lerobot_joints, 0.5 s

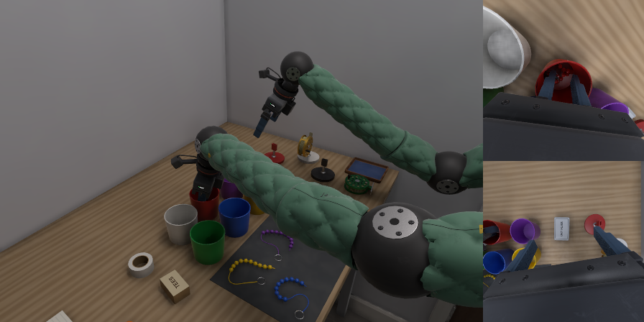R joints 47 8 -11 79 9 -100 9, 1015 -246 192, 42 -4 -91, -1 -100 4, 110. L joints 72 5 -75 39 63 -70 50, 1091 8 45, 25 -6 -97, 27 -95 13, 30. Torso joints 731. Camera 635 621 631, 41 -75 -52, -88 -47 0
{"right_j1.pos": 47.2, "right_j2.pos": 8.1, "right_j3.pos": -11.4, "right_j4.pos": 79.3, "right_j5.pos": 9.3, "right_j6.pos": -99.9, "right_j7.pos": 8.8, "right_grip.pos": 100, "left_j1.pos": 72.1, "left_j2.pos": 5.3, "left_j3.pos": -74.8, "left_j4.pos": 38.9, "left_j5.pos": 62.9, "left_j6.pos": -69.7, "left_j7.pos": 50.5, "left_grip.pos": 27, "t1.pos": 730.8}

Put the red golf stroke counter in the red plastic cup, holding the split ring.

{"right_j1.pos": 47.2, "right_j2.pos": 8.1, "right_j3.pos": -11.4, "right_j4.pos": 79.4, "right_j5.pos": 9.3, "right_j6.pos": -99.9, "right_j7.pos": 8.9, "right_grip.pos": 100, "left_j1.pos": 76.9, "left_j2.pos": 8.0, "left_j3.pos": -74.5, "left_j4.pos": 45.4, "left_j5.pos": 65.1, "left_j6.pos": -76.0, "left_j7.pos": 53.2, "left_grip.pos": 27, "t1.pos": 731.7}
